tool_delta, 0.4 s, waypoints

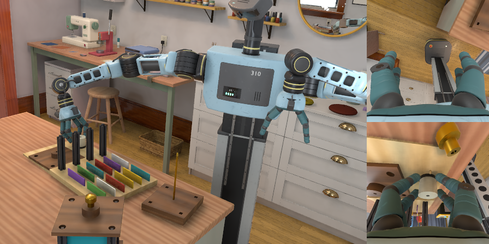R -382 672 1456, 36 90 -26, 57 1 82, 27, tips 19 -22 131, 19 22 131, -19 25 132, -19 -25 132. L 347 435 1089, 0 100 0, -96 0 29, 112, tips 19 66 131, 19 -66 131, -19 -66 131, -19 66 131. Base. Camera 712, 3 36 93, 100 -8 0

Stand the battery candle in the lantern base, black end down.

R492500485500500500499t500499500i500499500m500487496r500512497 L500500500500500500500 B500500500
